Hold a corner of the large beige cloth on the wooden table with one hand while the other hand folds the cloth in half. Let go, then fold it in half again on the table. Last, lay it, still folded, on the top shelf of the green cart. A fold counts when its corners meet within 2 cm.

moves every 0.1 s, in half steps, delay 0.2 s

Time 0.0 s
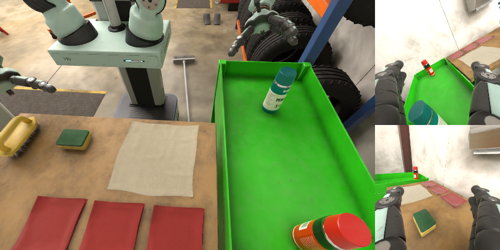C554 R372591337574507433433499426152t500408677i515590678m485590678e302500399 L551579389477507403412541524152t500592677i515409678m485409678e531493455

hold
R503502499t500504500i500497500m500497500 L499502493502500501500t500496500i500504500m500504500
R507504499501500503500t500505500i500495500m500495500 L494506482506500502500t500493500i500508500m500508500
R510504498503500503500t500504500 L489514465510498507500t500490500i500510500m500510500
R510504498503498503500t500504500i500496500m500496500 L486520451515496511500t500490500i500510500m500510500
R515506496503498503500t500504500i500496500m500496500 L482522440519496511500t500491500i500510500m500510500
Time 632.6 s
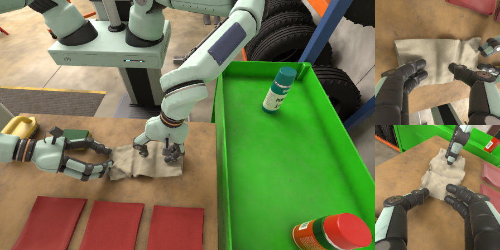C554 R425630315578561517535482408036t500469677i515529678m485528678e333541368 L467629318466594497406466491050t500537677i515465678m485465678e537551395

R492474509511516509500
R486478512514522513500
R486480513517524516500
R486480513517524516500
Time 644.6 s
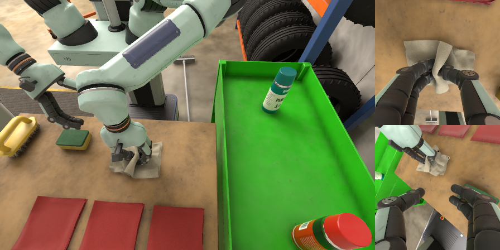C554 R410608342557579476420546462059t500458677i515541678m485540678e333485402 L450631316500600500400500492000t500509677i515491678m485492678e513538375

hold
hold
hold
hold
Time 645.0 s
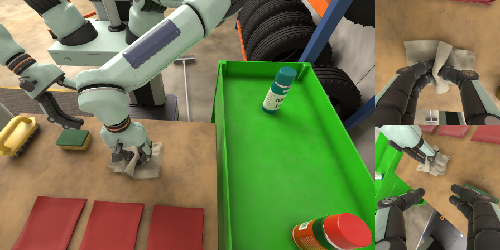C554 R410608342557579476420546462059t500458677i515541678m485540678e333485402 L450631316500600500400500492000t500509677i515491678m485492678e513538375

R505502498497498501500 L503500499
R512504498493496501500 L504498500
R520506498488494502500 L509492499
R528508497485492504500 L513486501
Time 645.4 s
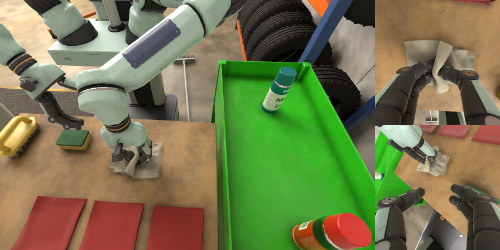C554 R411608342557579476420545460059t500458677i515541678m485540678e333485402 L450631316500600500400500492000t500509677i515491678m485492678e513538375

R530510496482490506500 L514482502
R533510494481490505500 L516482503
R530510496480492502500 L517480501
R528508495481492503500 L517478501
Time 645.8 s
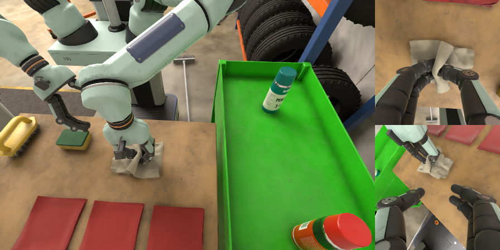C554 R416609341556578471421539452059t500458677i515541678m485540678e329490397 L453629317500600500400500492000t500509677i515491678m485492678e514536377

R521504496486494503500e474542474 L519478502
R516502498491496501500e482530481 L519478502
R507502499 L517480501
R503500499498498499500 L514482502e511492511
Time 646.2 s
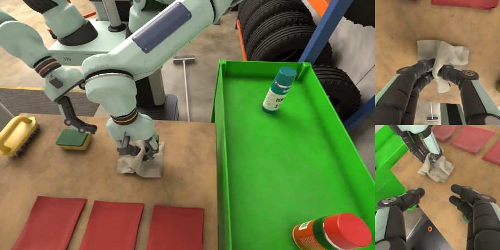C554 R422611340556575465424529443059t500458677i515541678m485540678e322500390 L457624317500600500400500492000t500509677i515491678m485492678e516533379

L514488502e509498508
L509492499e505500504
L503496499
L500498500
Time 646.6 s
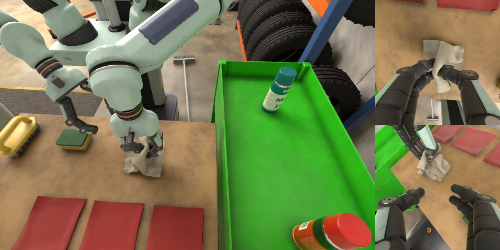C554 R423611340556574464424529441059t500458677i515541678m485540678e321502389 L460621317500600500400500492000t500509677i515491678m485492678e518532382

hold
hold
hold
hold
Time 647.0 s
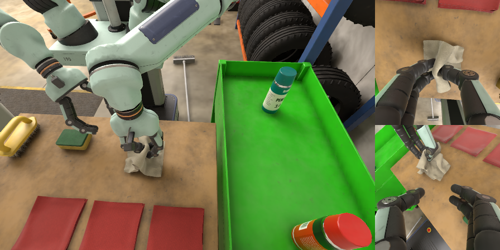C554 R423611340556574464424529441059t500458677i515541678m485540678e321502389 L460620317500600500400500492000t500509677i515491678m485492678e518531382

hold
hold
hold
hold
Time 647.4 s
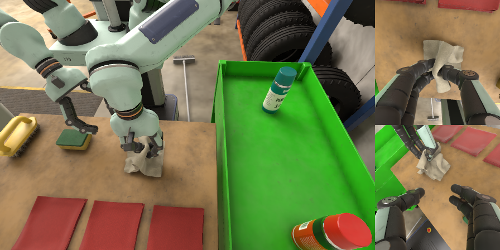C554 R423611340556574464424529441059t500458677i515541678m485540678e321502389 L460620317500600500400500492000t500509677i515491678m485492678e518531382

hold
hold
hold
hold
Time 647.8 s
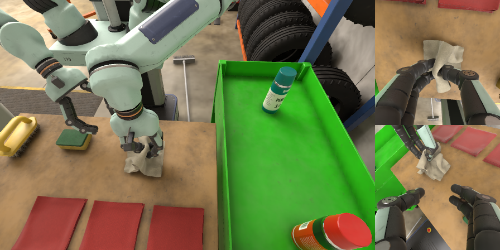C554 R423611340556574464424529441059t500458677i515541678m485540678e321502389 L460620317500600500400500492000t500509677i515491678m485492678e518531382

hold
hold
hold
hold
